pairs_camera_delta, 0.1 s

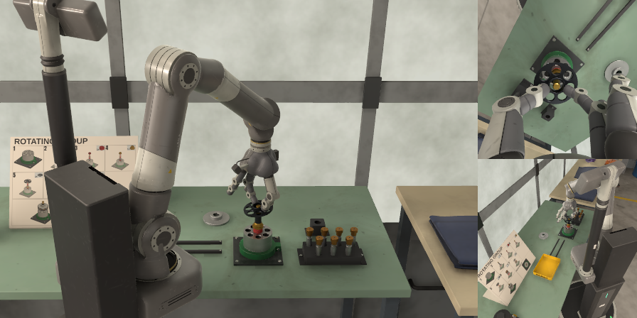R 61 126 1824, 0 90 44, -61 -35 71, 25, tips 0 -27 175, 30 106 172, 0 21 178, -30 95 176. Camera 1088, 1 -90 -44

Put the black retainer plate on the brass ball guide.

position x=+0 y=+19 z=+10 rotation rx=+0.1 ry=+0.0 rz=-0.1 grip=-15 thumb thumb_x=+0 thumb_y=+18 thumb_z=-6 index index_x=+0 index_y=+2 index_z=-2 middle middle_x=+0 middle_y=-31 middle_z=-14 ring ring_x=+0 ring_y=+0 ring_z=+0
